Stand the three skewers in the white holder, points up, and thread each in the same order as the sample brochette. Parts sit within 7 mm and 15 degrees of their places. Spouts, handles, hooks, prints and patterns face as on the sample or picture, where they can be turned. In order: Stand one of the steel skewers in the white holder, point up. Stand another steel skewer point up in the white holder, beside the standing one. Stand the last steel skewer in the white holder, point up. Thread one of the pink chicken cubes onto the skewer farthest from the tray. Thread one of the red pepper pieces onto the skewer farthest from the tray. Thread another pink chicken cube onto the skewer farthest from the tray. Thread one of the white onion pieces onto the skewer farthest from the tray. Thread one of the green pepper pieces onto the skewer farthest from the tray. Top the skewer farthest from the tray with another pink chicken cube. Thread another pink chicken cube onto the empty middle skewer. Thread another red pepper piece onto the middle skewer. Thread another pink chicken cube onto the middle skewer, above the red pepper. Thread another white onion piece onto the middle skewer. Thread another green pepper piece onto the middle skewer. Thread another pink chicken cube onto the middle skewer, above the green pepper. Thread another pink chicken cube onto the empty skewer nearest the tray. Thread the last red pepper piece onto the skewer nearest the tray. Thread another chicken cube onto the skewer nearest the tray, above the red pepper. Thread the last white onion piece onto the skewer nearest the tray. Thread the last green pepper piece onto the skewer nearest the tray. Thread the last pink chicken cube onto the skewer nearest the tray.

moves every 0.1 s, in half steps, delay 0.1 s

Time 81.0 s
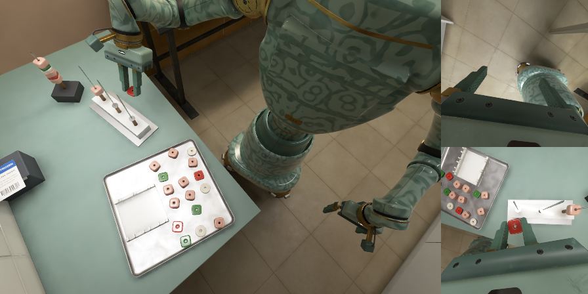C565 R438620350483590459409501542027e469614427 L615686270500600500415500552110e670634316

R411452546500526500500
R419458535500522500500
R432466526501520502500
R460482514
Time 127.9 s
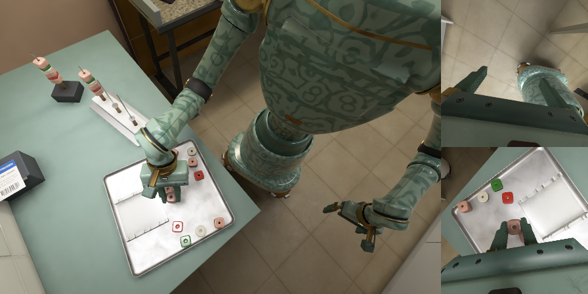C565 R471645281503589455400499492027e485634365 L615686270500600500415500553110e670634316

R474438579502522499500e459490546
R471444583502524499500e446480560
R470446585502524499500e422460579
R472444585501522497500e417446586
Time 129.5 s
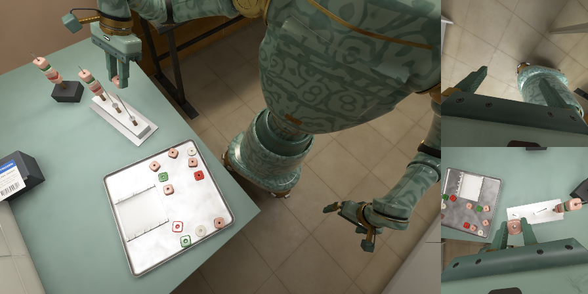C565 R435608346475590464418501558027e460606419 L615686270500600500415500552110e670634316

hold
hold
hold
R478504505500500500492e500500500
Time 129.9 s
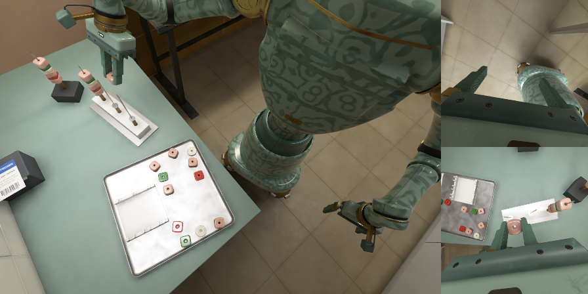C565 R432609348474590465420500560027e460607420 L615686270500600500415500553110e670634316

R453506509e499500498
R441502513
R441500513
R457504509
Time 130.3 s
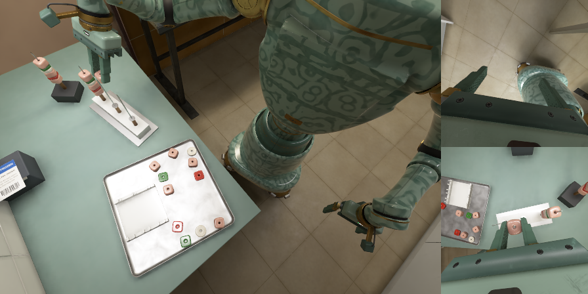C565 R422610350474590465420501560027e460607420 L615686270500600500415500553110e670634316

R475510504501502502500
R490518503
R498528501
R500546500
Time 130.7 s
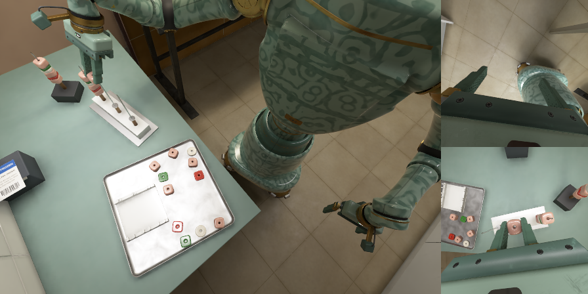C565 R417613351473590465420500560027e461610417 L615686270500600500415500553110e670634316

R500568500e537566472
R499590498e550578462
R496602497e557578459
R499602498e561572457
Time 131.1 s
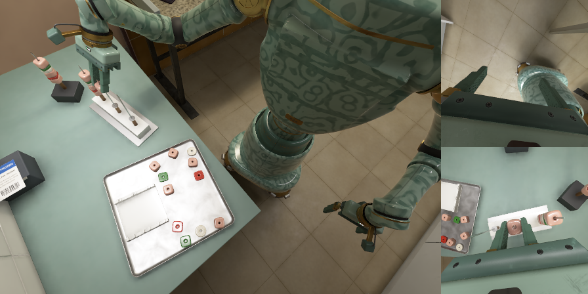C565 R417624351472589464420500560027e467621412 L615686270500600500415500552110e670634316

R500598500e560564460
R500590500e554552465
R499576498
R499552498
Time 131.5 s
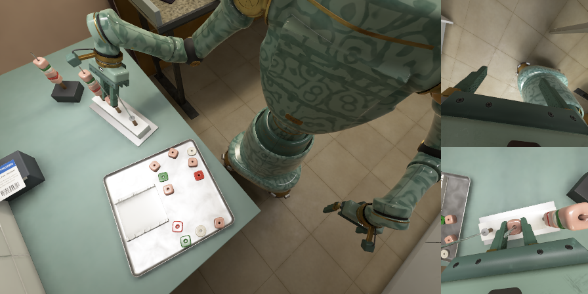C565 R417641351472589464420500561027e480634404 L615686270500600500415500553110e670634316

R500530500
hold
hold
R497512499
R497504499503500496511
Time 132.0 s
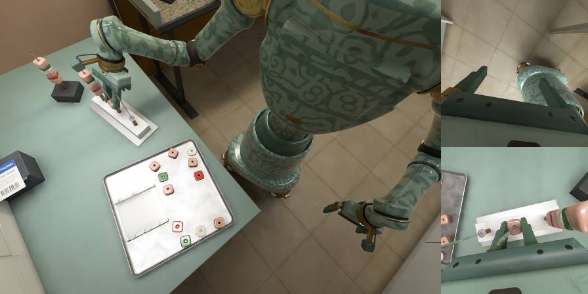C565 R417642351472589464420499561027e481635404 L615686270500600500415500553110e670634316

R500502500
R500502500500500500500
hold
R505496504
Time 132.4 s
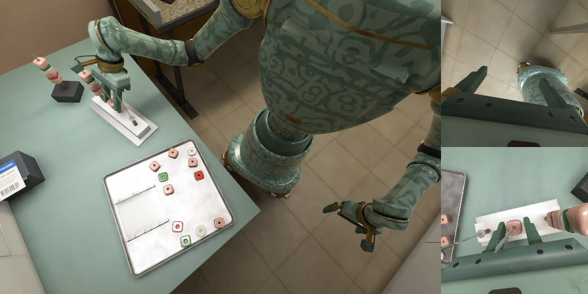C565 R417642351473590465420500560038e480634404 L615686270500600500415500553110e670634316

R519490524
R539484545e523502544
R562486540500506500500e537506549
R580492519499512498500e542508546
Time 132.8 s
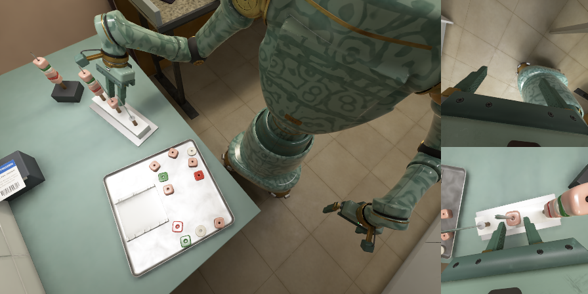C565 R421640356473590465420500561038e483635409 L615686270500600500415500553110e670634316

R585502481499518498500e533510524
R581510449502522499500e520510499
R574512430502522499500
R569510421499524498500e474492484
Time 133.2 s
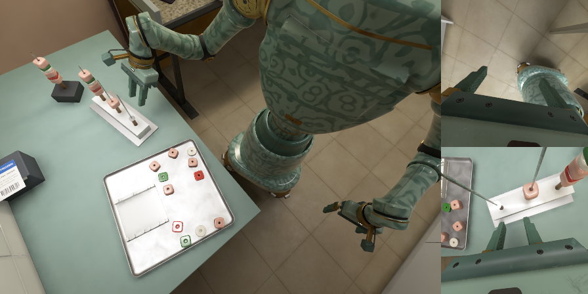C565 R439640353469590469429499571038e490637415 L615686270500600500415500552110e670634316

R560510417499524498500e448480478
R551512412499524498500e440478455
R542512408499524498500e436476434
R538510404497522499500e437470418
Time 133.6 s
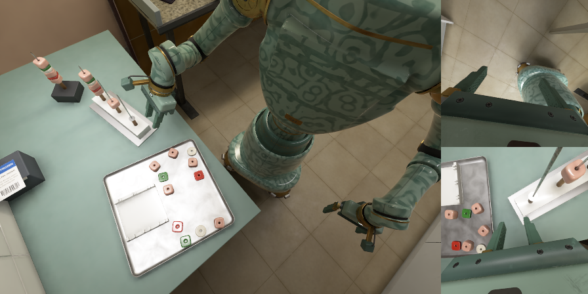C565 R452643335464590476444500583038e481634408 L615686270500600500415500553110e670634316

R532510402497522499500e445468407
R528508402499524498500e458466398
R528508402499522498500e470464394
R530508401500522500500e480462393
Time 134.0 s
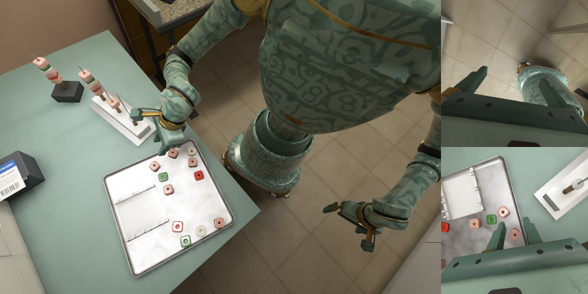C565 R459645313460590482460500591038e469627387 L615686270500600500415500553110e670634316

R530508401498522501500e489458393
R529506399497524499500e500456392
R527506400499524498500e524470395
R528506402499522498500
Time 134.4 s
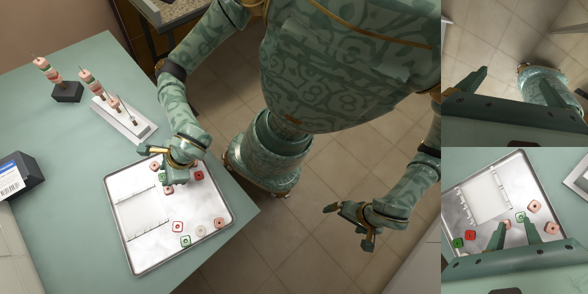C565 R466648291457590490477500597038e467618363 L615686270500600500415500553110e670634316

R530506401497522499500
R529508404497522499500
R525506415498518501500
R521504433498514501500
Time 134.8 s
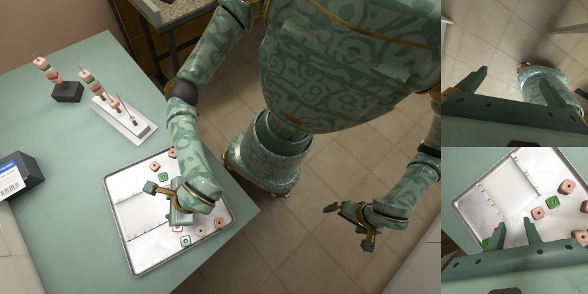C565 R472650270457590498495500600038e479613341 L615686270500600500415500553110e670634316

R512500462
R505498488
hold
hold
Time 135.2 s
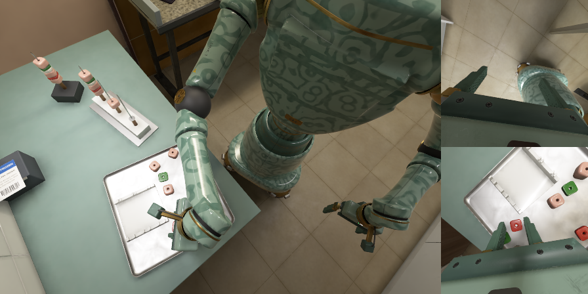C565 R475650261456590501501500600038e486608332 L615686270500600500415500553110e670634316

R502524499499500498500
R502546499
R502542499
R500530500
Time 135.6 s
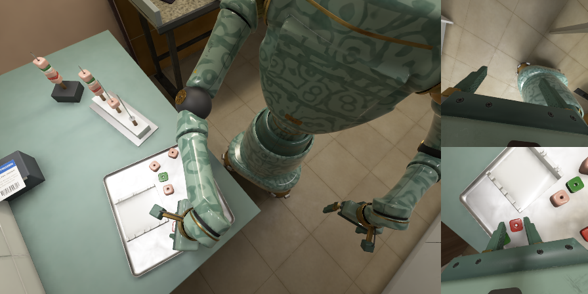C565 R475657260457590500501500600038e487610332 L615686270500600500415500552110e670634316

R501520502
R501510502
hold
R500500500
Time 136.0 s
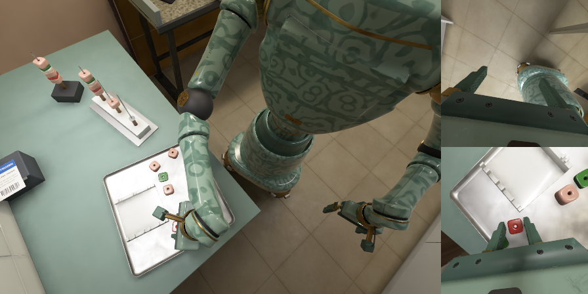C565 R475660260457590500501500600038e488610332 L615686270500600500415500553110e670634316

R500500500500500500495
hold
R500498500500500500495
hold
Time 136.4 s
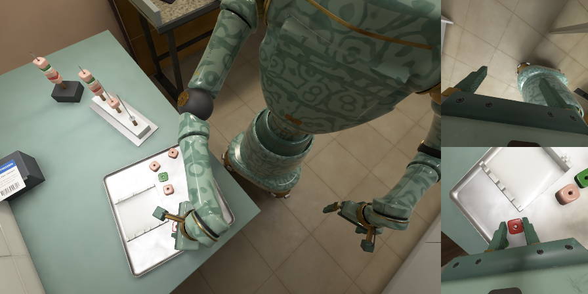C565 R475661260457590500501500600029e488610332 L615686270500600500415500553110e670634316

R501500502500500500495
hold
R501494502500500500495
R500466500
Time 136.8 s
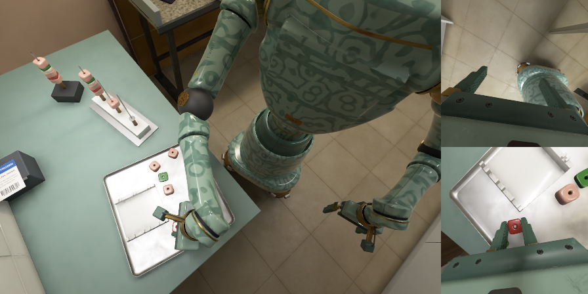C565 R475660260457590500501500600028e488610332 L615686270500600500415500553110e670634316

R498436505499498498500
R492424531500492500500
R483426558500484500500
R477436577500480500500e430506564
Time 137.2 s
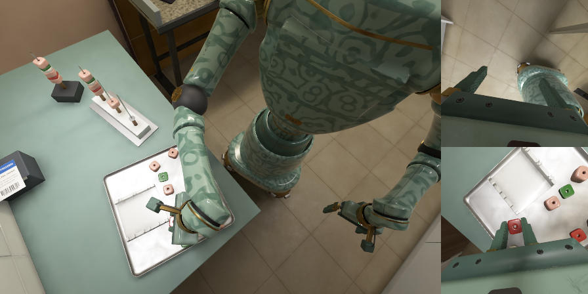C565 R474647265457590497496501600027e484610335 L615686270500600500415500553110e670634316

R473444586503478501500e406472574
R473450591503476501500e397444579
R475450594504476498500e400428586
R475452594504476498500e416422589
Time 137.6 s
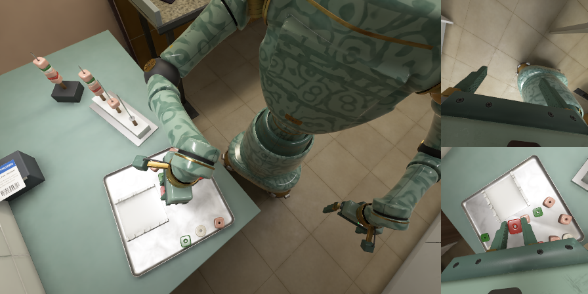C565 R468634284457590488478502597027e465606351 L615686270500600500415500552110e670634317

R476452592504476498500e434432593
R477450593504476498500
R476450592502476499500
R476450592502474499500
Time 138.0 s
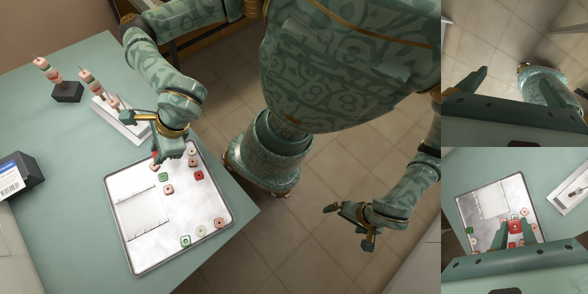C565 R463623304460590481460501592027e450592372 L615686270500600500415500552110e670634317

R474450593502474499500
R468454594502474499500
R461462590501474497500e509464633
R451468587501474497500
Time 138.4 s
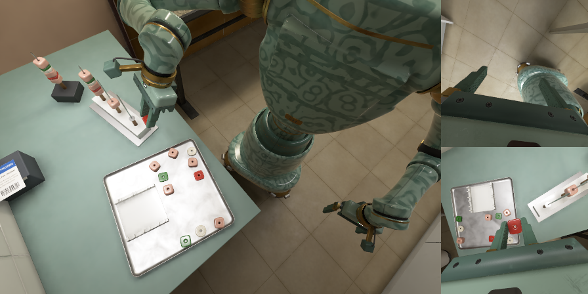C565 R456613324465590474442501582027e446585398 L615686270500600500415500553110e670634317

R440476583502474499500
R432482576501472502500
R424488567499472503500
R428494553498478501500e555424566
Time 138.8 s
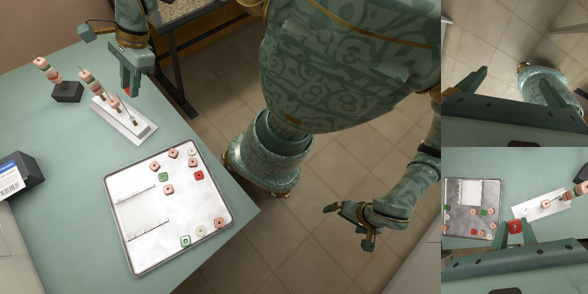C565 R443609341471591469427500568027e454565428 L615686270500600500415500553110e670634317

R440500540498484501500
R465502523498490501500
R490500507
hold
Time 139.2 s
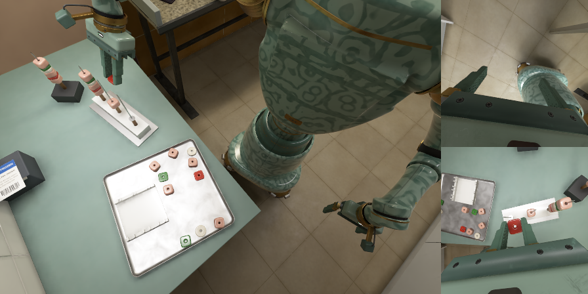C565 R432609348474590464420501560027e463554438 L615686270500600500415500553110e670634316

hold
R478504505500500500504
R455506508
R446504510
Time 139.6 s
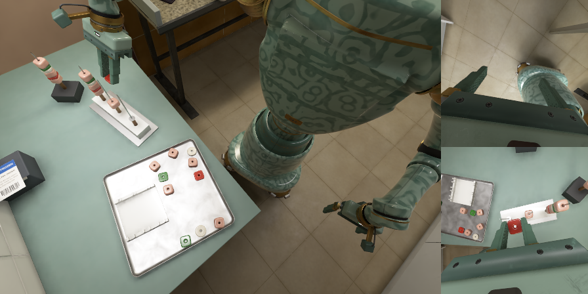C565 R429610349474590465420501560027e463554438 L615686270500600500415500553110e670634316

R446502510501498502500
R459504508
R475508504
R490518503
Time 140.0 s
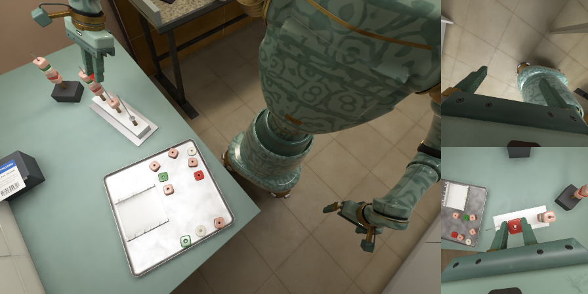C565 R418611351475590464420501559027e461556437 L615686270500600500415500553110e670634316

R498530501
R500548500
R501568502
R500582500
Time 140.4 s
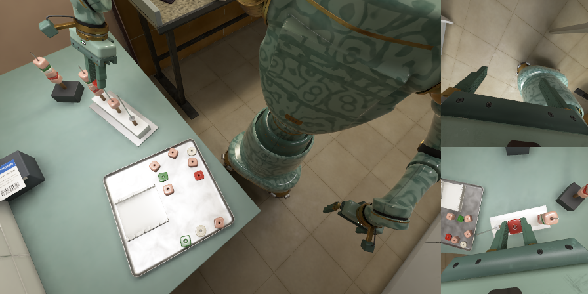C565 R418621351474590464420500560027e460558436 L615686270500600500415500553110e670634316

R500588500
R501578502
R501562502
R501536502
